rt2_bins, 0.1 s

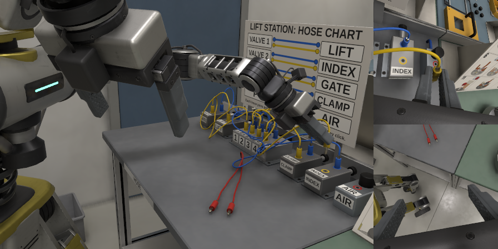R 358 -205 317, 10 51 -85, 96 -28 -5, 100. L 651 193 153, 75 2 -66, 37 -84 39, 12. Base. Camera 482 -550 431, -18 93 -33, 98 19 0

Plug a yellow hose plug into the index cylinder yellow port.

0 128 128 128 128 128 128 23 131 134 124 153 121 120 255 128 128 128
